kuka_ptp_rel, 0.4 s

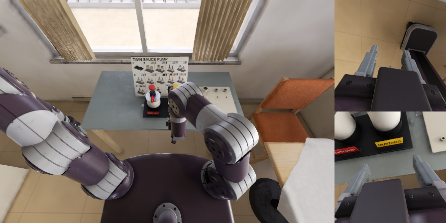R joints -34 29 59 99 32 -51 4, 417 -53 109, 71 -1 -71, -1 -100 1, 94. L joints 52 24 20 109 0 27 -51, 274 467 214, -1 -1 -100, 2 -100 1, 54. Torso joints 814. Base. Head 0 58. Camera 11 2 868, 53 0 -85, 0 -100 0

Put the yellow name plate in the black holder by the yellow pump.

END
